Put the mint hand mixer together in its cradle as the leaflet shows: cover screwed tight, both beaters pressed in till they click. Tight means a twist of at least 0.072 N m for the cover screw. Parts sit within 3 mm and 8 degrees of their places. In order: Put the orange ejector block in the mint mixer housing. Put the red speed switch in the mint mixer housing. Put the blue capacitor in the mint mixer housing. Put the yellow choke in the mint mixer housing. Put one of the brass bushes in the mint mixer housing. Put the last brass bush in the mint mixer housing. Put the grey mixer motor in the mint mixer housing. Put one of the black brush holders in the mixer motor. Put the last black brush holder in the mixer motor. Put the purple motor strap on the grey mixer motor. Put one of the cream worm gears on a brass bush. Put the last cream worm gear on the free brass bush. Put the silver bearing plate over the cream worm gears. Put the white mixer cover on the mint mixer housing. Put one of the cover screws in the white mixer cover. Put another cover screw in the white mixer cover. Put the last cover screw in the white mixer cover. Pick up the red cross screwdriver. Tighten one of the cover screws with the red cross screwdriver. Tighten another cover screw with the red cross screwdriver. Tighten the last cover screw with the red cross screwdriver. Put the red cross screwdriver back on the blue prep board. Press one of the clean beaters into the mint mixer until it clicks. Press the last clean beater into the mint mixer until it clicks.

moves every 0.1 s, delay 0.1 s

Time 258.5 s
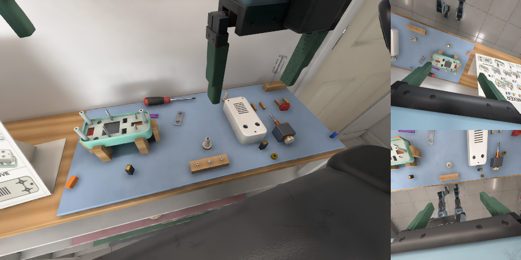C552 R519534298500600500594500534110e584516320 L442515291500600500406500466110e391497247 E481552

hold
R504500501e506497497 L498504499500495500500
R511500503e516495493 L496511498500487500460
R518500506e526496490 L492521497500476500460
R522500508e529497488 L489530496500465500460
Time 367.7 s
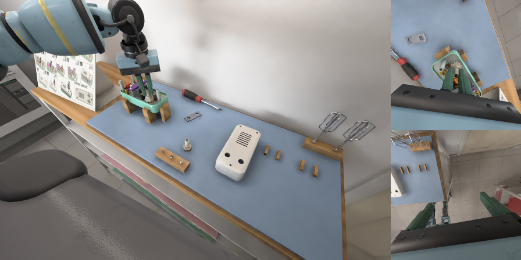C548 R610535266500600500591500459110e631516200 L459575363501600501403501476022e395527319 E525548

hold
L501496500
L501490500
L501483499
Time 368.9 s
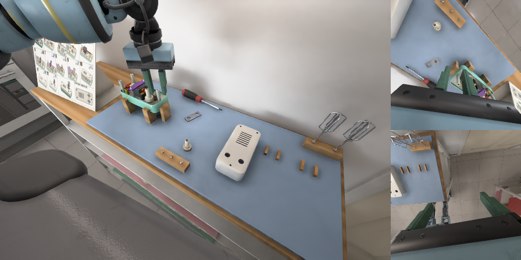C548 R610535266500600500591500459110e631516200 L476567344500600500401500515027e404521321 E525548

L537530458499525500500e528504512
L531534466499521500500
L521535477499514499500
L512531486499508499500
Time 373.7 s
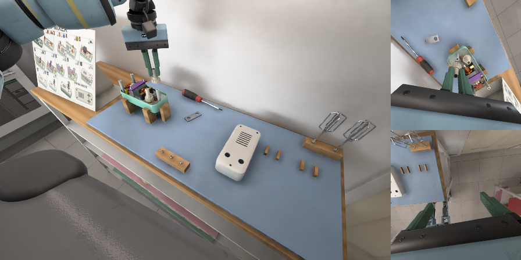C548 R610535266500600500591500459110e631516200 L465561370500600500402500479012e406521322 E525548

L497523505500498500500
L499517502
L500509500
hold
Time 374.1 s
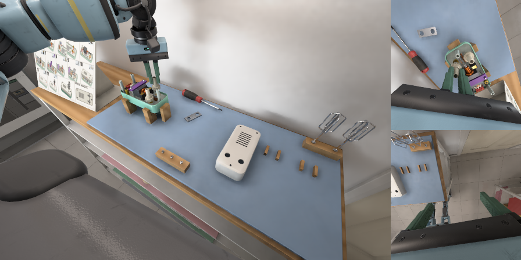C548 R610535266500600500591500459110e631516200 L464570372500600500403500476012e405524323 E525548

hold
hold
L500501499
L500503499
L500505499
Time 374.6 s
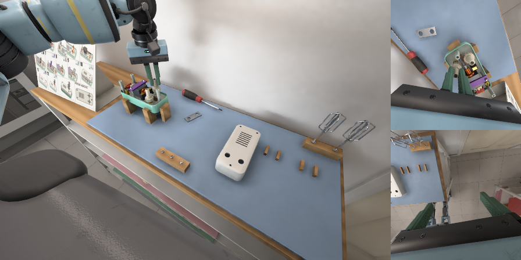C548 R610535266500600500591500459110e631516200 L464571372500600500403500476012e405524323 E525548

L500505500
L500505500
L500505500
L500505500
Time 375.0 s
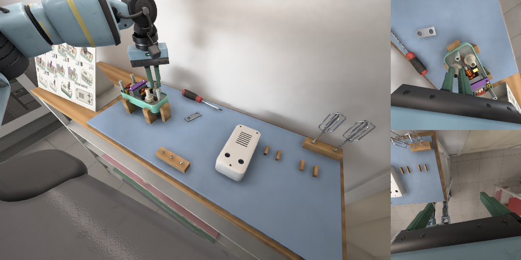C548 R610535266500600500591500459110e631516200 L464573372500600500403500476012e405525323 E525548

L500505500
L500504500
hold
hold
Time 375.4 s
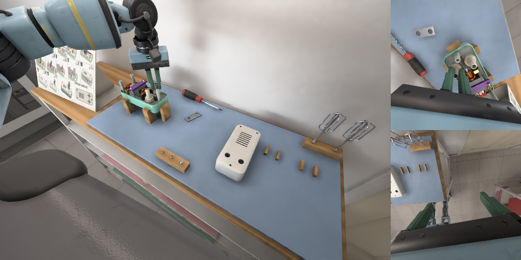C548 R610535266500600500591500459110e631516200 L464575372500600500403500476012e405526323 E525548

hold
L500500500500500500515
L500500500500500500506
hold
hold
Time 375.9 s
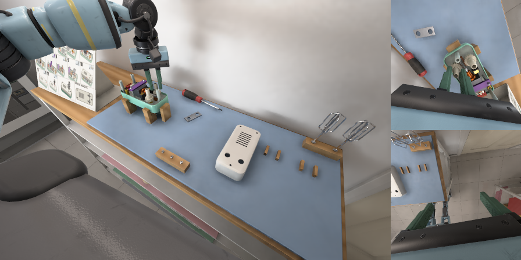C548 R610535266500600500591500459110e631516200 L464575372500600500403500476018e405526323 E525548

L500498500
L500493500
L501486500
L504478499500499500500
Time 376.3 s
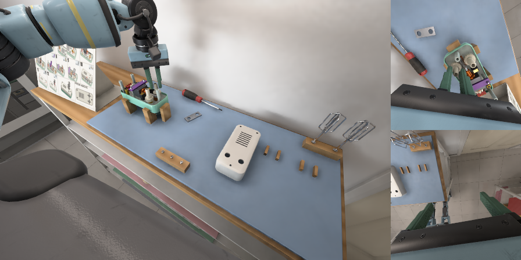C548 R610535266500600500591500459110e631516200 L464572372500600500403500476018e405525323 E525548

L509475498500497500540
L521479495500493500540
L533489493500489500540e523489505
L543501491500485500540e528491506
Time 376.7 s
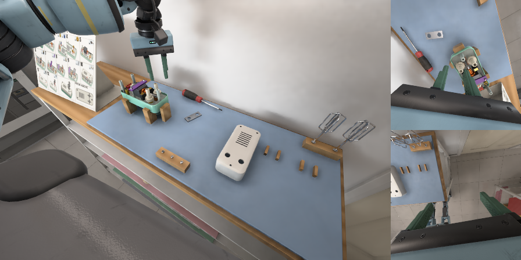C548 R610535266500600500591500459110e631516200 L473563370500600500406500466049e412520324 E525548

L547513489500484500532
L543526489500486500500
L536536491500488500500
L527544494500491500500
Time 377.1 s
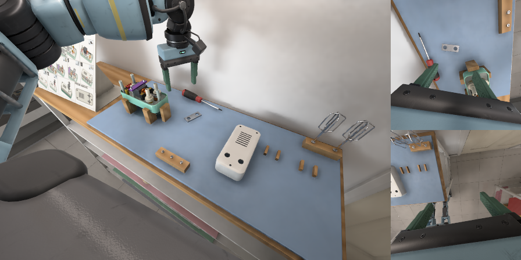C548 R610535266500600500591500459110e631516200 L491573365500600500415500447081e424522328 E525548

L519548496500493500500
L511546497500496499500
L505538498e503514503
L501527499
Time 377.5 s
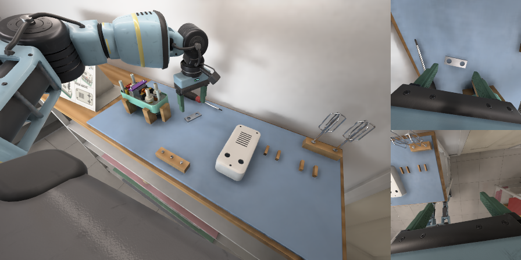C548 R610535266500600500591500459110e631516200 L497593364500600500419500441081e428530330 E525548

L500517500
L500508500
hold
hold
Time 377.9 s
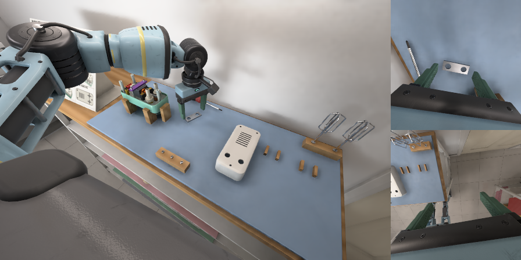C548 R610535266500600500591500459110e631516200 L497597364500600500419500441081e429532331 E525548

L500500500
hold
L500504500500499500500
L499510500499499500500
L499513500499499500500
L500512501
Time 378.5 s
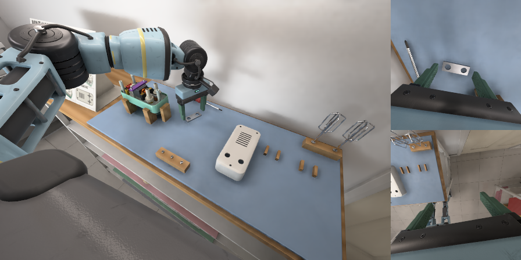C548 R610535266500600500591500459110e631516200 L497600364500600499420500441081e429534331 E525548

L500508500
hold
hold
L500500500500500500482
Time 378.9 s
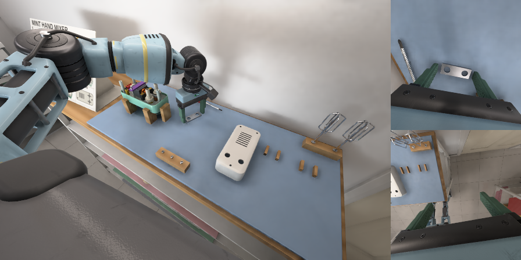C548 R610535266500600500591500459110e631516200 L497603364500600499420500440082e429534331 E525548

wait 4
L500500500500500500495
hold
hold
L500495500
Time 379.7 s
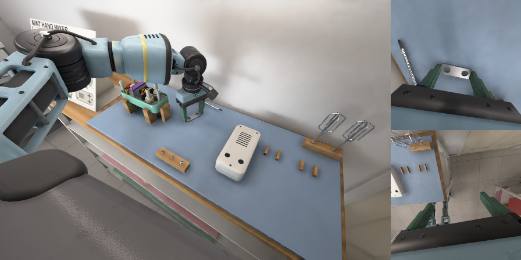C548 R610535266500600500591500459110e631516200 L497603364500600499420500440068e429534331 E525548

L500487500
L498475500
L495464501500498500500
L489453502500496500500
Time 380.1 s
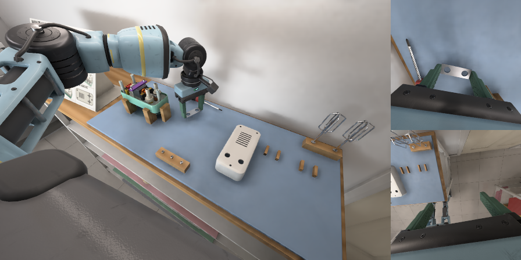C548 R610535266500600500591500459110e631516200 L496593365501600500421500439068e427530330 E525548

L481448502500494500500e485475493
L472449503500491500500e477475490
L464454503500489501500
L458461504500487501500
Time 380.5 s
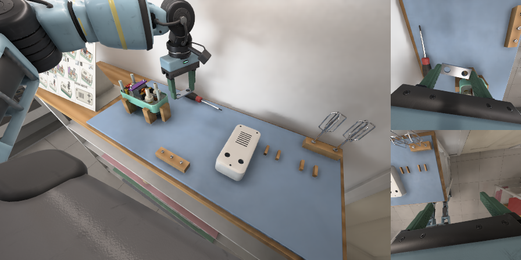C548 R610535266500600500591501459110e631516200 L485571365501600500429501430068e418520326 E525548

L455470504500486500500
L458482504500487500500
L463493504500488501500
L473504503500491501500
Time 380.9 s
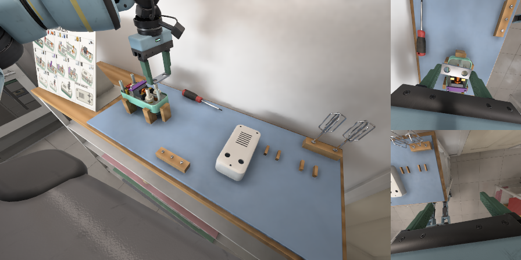C548 R610535266500600500591500459110e631516200 L466562367501600500444501417068e405519321 E525548

L482511502500494500500
L491514501
L497513500
L501509500
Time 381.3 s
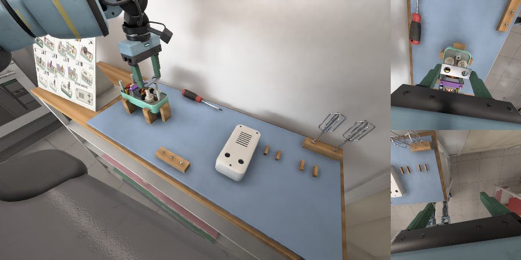C548 R610535266500600500591500459110e631516200 L461567367501600500449501414068e401522320 E525548

L501503500
hold
hold
L500501500
L499503500
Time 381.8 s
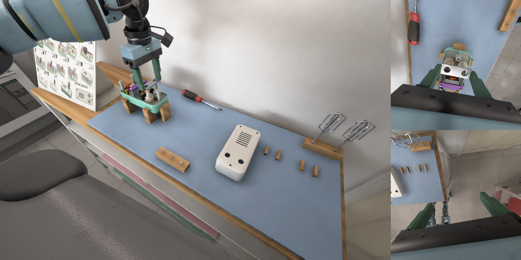C548 R610535266500600500591500459110e631516200 L462568367501600500448501414068e401522320 E525548

L499505500e499499499
L499506500e499498499
L500505500
L500505500
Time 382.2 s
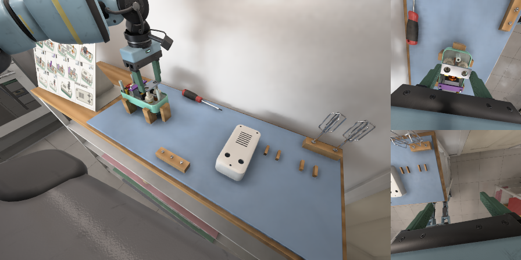C548 R610535266500600500591500459110e631516200 L461570367501600501448501414068e400522320 E525548

L500506500
L500505500500499500500
L500505500
L500505500
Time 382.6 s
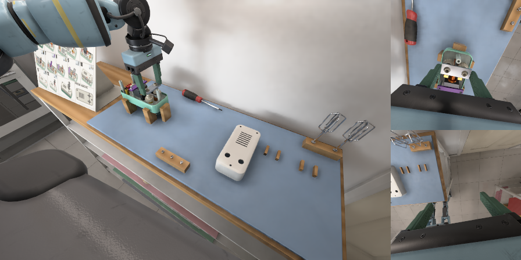C548 R610535266500600500591500459110e631516200 L461573368501600500449501414068e400523320 E525548

L500506500
L500506500
L500505500
L500505500
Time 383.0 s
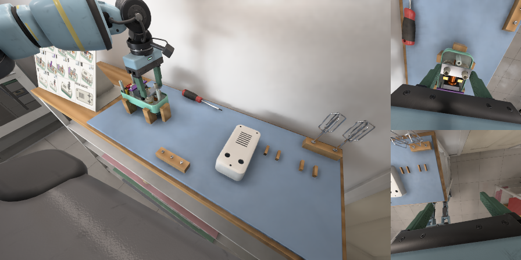C548 R610535266500600500591500459110e631516200 L461575368500600500449501414068e400524320 E525548

L500504500
hold
hold
L500500500500500500514
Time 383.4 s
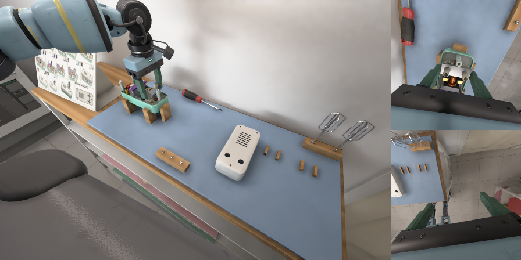C548 R610535266500600500591500459110e631516200 L461576368500600500449501414068e400525321 E525548

L500500500500500500505
hold
L500500500
L500497500
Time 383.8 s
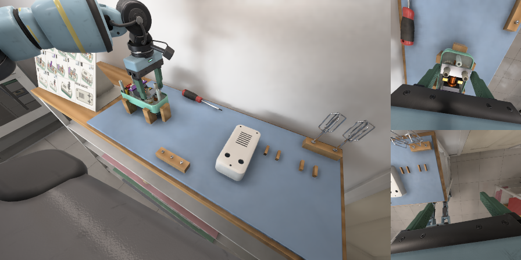C548 R610535266500600500591500459110e631516200 L461576368500600500449501414073e400525320 E525548

L500492500
L503485498500502500500
L508479495500505500500
L518478489500511500525
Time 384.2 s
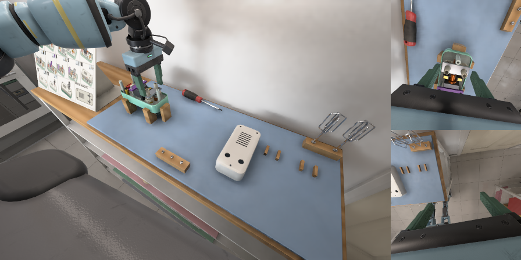C548 R610535266500600500591500459110e631516200 L463570366501600500446501416073e401523320 E525548

L529482482500518500500
L541487474500525500500e522488506
L550493469500531500500e530488508
L555499465500534500500e534492509
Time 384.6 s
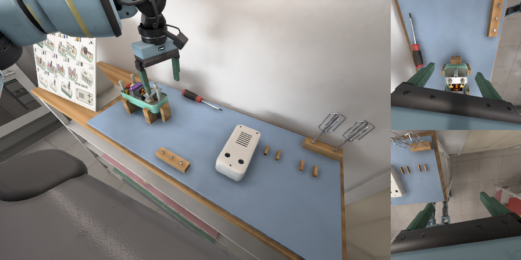C548 R610535266500600500591500459110e631516200 L480564356500600501420501440098e410518323 E525548

L556504464500535500500e539496510
L556508464500535500500e542498509
L555512464499535500500e546501508
L555515465499534500500e547504506
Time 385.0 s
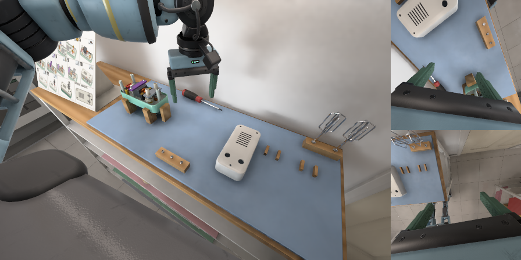C548 R610535266500600500591500459110e631516200 L504567340500600500401500489098e428517327 E525548

L555517466500534499500e550507504
L551522467500532499500e548511502
L546525470500529499500e545511499
L537528476500523500500
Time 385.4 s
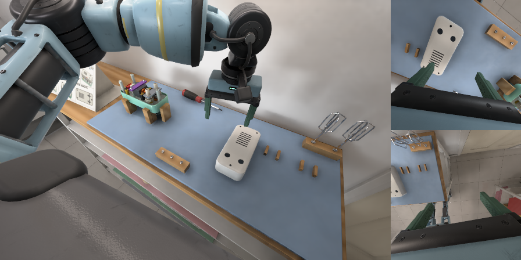C548 R610535266500600500591500459110e631516200 L526577327500600500407500537098e449521328 E525548

L526529483500516500500
L515526490500509499500
L506521496500504499500
L500514499
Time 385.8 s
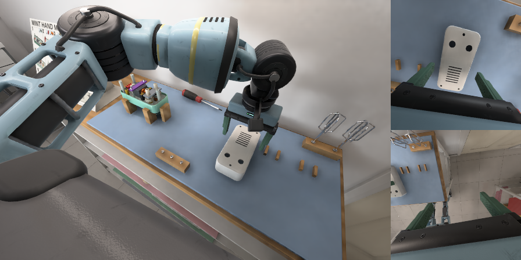C548 R610535266500600500591500459110e631516200 L534588321500600500414500552098e458527328 E525548

hold
L500501501
hold
L500500500
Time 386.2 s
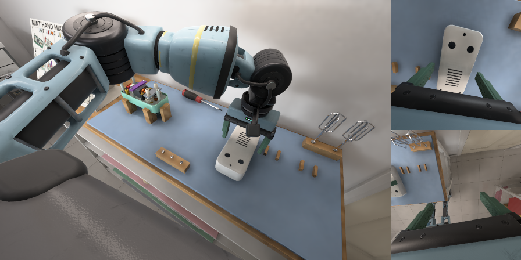C548 R610535266500600500591500459110e631516200 L534589322500600500414500552098e457528328 E525548

L500503499
L499508499
L499513499500499500500
L500515500
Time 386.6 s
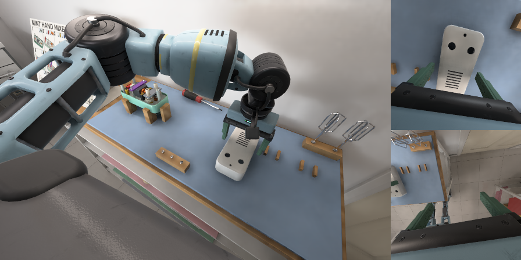C548 R610535266500600500591500459110e631516200 L534592321500600500414500551098e457529328 E525548

L500514500
L500512500
L500509500
L500504500
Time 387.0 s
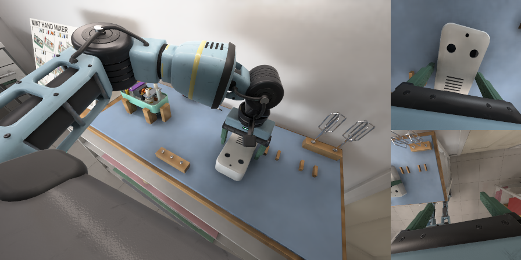C548 R610535266500600500591500459110e631516200 L534598321500600500414500551098e458532328 E525548

hold
L500499500500500500480
hold
hold
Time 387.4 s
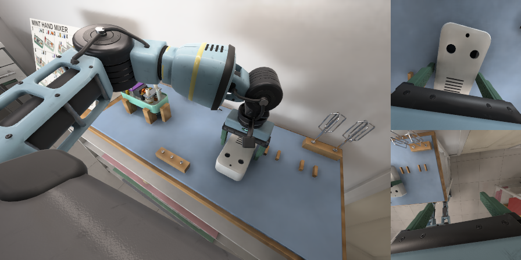C548 R610535266500600500591500459110e631516200 L534598321500600500414500551084e458532328 E525548

hold
hold
L500500500500500500493
L500500500500500500504
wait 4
L500495500
L500489500
L498482501500499500500
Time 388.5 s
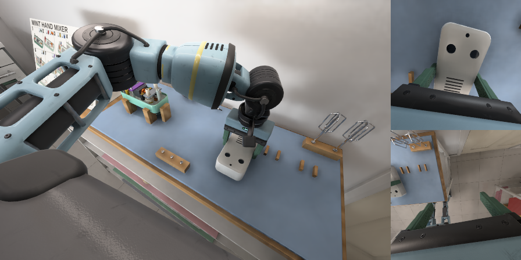C548 R610535266500600500591500459110e631516200 L534596321500600500414500551084e458531328 E525548

L494478502500497500500e495485499
L485471506500493500500
L473464511500487500500
L461463516500481500500
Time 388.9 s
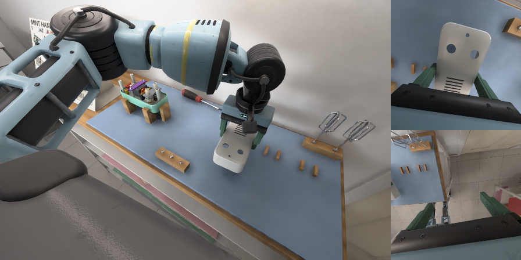C548 R610535266500600500591501459110e631516200 L527583324500600501409500541084e450523328 E525548

L452465518500478501500
L448469520499476501500e450485497
L446471521499474500500e447488494
L445475522500473500500e449491491
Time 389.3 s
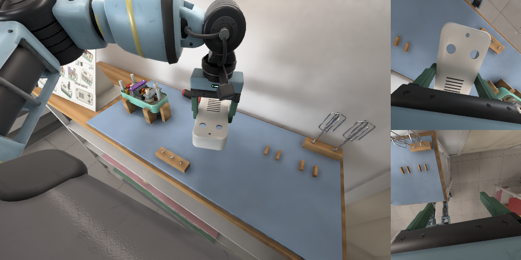C548 R610535266500600500591501459110e631516200 L506569332501600500400501506084e428518327 E525548

L444478522500473501500e450494488
L443479522500473501500e451498486
L443481522500472501500e455501485
L443484523500472500500e457503483
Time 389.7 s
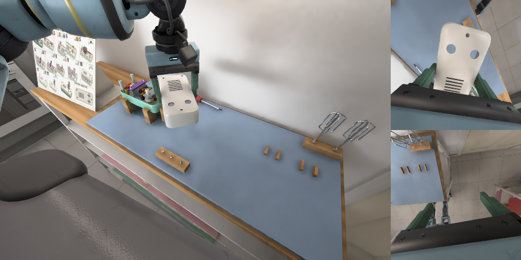C548 R610535266500600500591501459110e631516200 L481560342500600500406501465084e407516321 E525548

L442486524500472500500e460505482
L442488523500473501500
L443492522500473501500
L449498520500475501500
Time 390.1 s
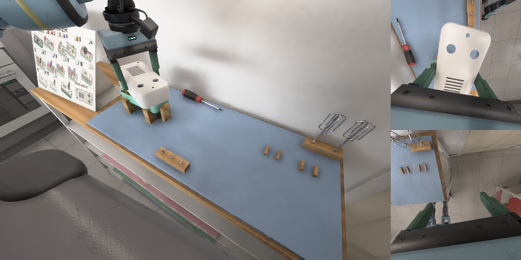C548 R610535266500600500591500459110e631516200 L456555351501600500428501430084e391520313 E525548

L456503518500479500500
L469510513500485501500
L480516508500490501500
L490517504
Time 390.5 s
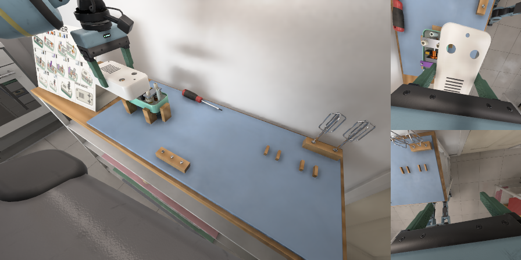C548 R610535266500600500591500459110e631516200 L441559357500600500448500415084e384525309 E525548

L497515501e496502497
L500508500
hold
hold
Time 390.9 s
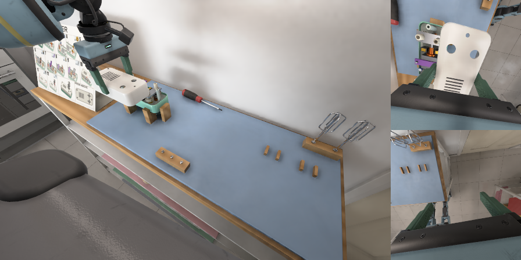C548 R610535266500600500591500459110e631516200 L440563357500600500448500414084e382526309 E525548

L504500507
L508500514
L512501519501499500500
L514501523
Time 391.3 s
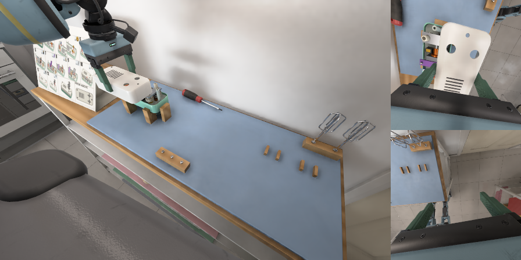C548 R610535266500600500591500459110e631516200 L443563362500600500449500414084e387524312 E525548

L515500525
L514501524
L512504520
L509506514
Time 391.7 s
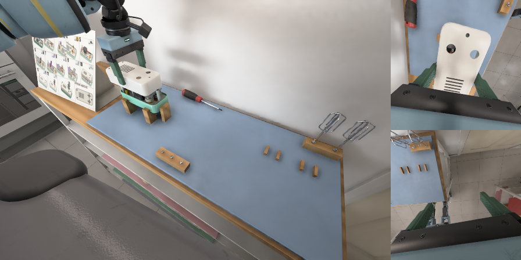C548 R610535266500600500591500459110e631516200 L449564372500600500449500414084e396523318 E525548

L504508507
L501509502
L500506500
hold
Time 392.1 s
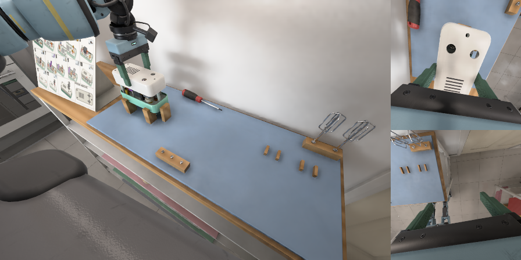C548 R610535266500600500591500459110e631516200 L450568374500600501449501414084e397524319 E525548

hold
L500500500
L500502500
L499504500
L499505500
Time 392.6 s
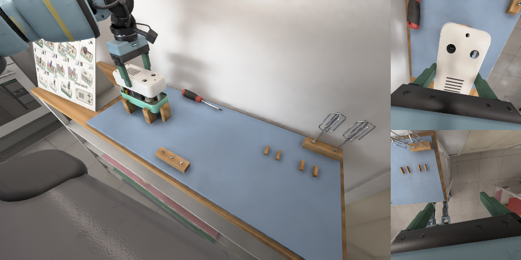C548 R610535266500600500591500459110e631516200 L450569374500600501449501414084e397524319 E525548

L500505500
L501505499
L500505499
L500505500
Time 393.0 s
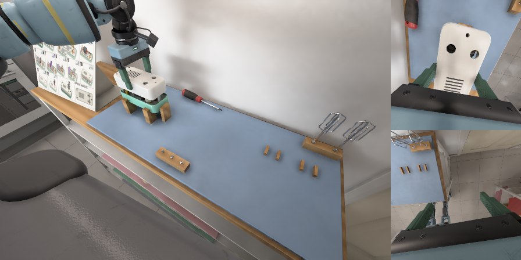C548 R610535266500600500591500459110e631516200 L450571374500600501449501414084e396525319 E525548

L500505501
L500505500e499499499
L500505500e499499499
L500504500e500500500
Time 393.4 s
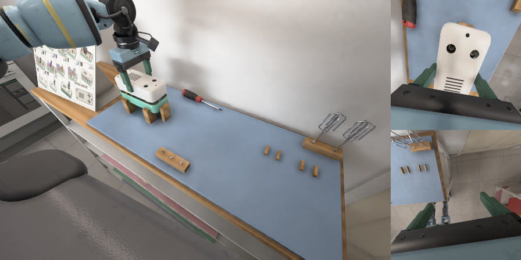C548 R610535266500600500591500459110e631516200 L450573374500600501449501414084e396525319 E525548

L500505500
L500505500
L500505500
L500505500
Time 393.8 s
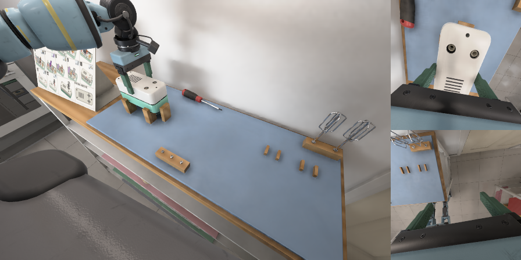C548 R610535266500600500591500459110e631516200 L450575374500600501449501414084e396526319 E525548

L500504499
L500503500
L500500500500500500500
hold
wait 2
